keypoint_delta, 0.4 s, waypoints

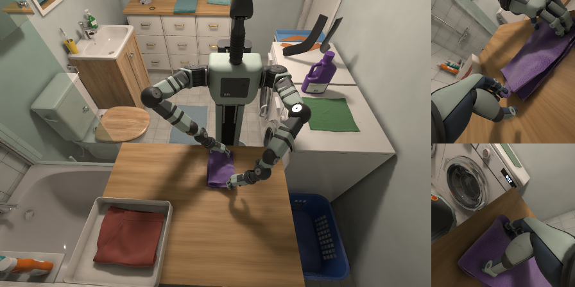R 21 976 629, -1 100 0, 100 1 -4, 81, tips 13 -6 103, 18 91 104, 4 90 105, -10 90 102. L 99 938 420, -2 100 1, 100 2 -6, 31, tips 13 -18 104, 17 -60 105, 4 -62 106, -10 -61 103. Base. Camera 1821, 0 81 58, 100 0 0

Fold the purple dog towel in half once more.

R501501500499500502499501502t501500500i501504498m501500501r500499501 L501511510497500500506500500t500501500i499503499m501499500r500500500 B500500500
